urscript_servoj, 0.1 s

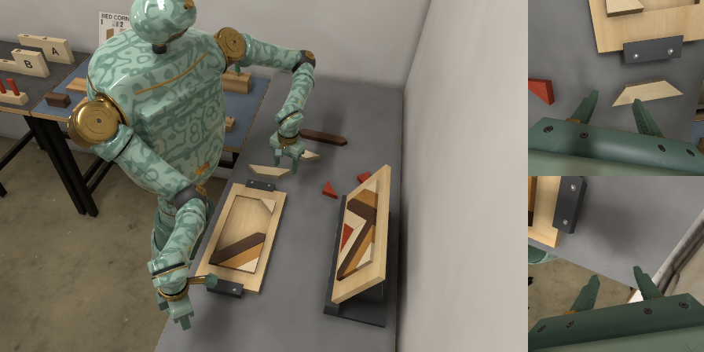R joints 45 -21 48 104 71 150 -1, 426 -362 95, -1 0 -100, 89 -45 -1, 60. L joints 46 61 -69 133 92 -106 16, 303 240 66, 0 -2 -100, -100 -7 0, 60. Torso joints 393. Base. Camera 867 -592 1063, -43 54 -72, 78 62 0
servoj([0.7835, -0.3726, 0.8378, 1.8169, 1.2453, 2.6100, -0.0112]) # right
rq_move(115) # right
servoj([0.7944, 1.0594, -1.2026, 2.3193, 1.6047, -1.8537, 0.2800]) # left
rq_move(115) # left
set_torso([0.393])
set_base([0.000, 0.000, 0.0000])

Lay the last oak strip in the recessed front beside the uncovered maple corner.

servoj([0.7825, -0.3721, 0.8369, 1.8173, 1.2465, 2.6094, -0.0104]) # right
servoj([0.6660, 1.3614, -1.1407, 2.3712, 1.5244, -1.5888, 0.1055]) # left
set_base([0.000, 0.000, -0.0005])
